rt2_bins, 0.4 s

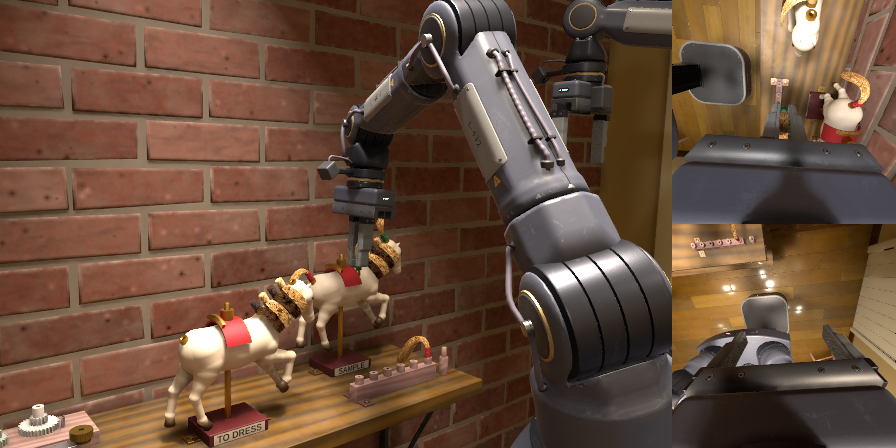R 331 -219 424, 0 0 -100, 0 -100 0, 110. L 537 93 245, 0 9 -100, 100 0 0, 10. Base. Camera -218 725 423, 79 -61 -12, -61 -79 2

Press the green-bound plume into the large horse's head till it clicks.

0 128 128 128 128 128 128 0 139 179 169 82 128 128 255 128 128 128
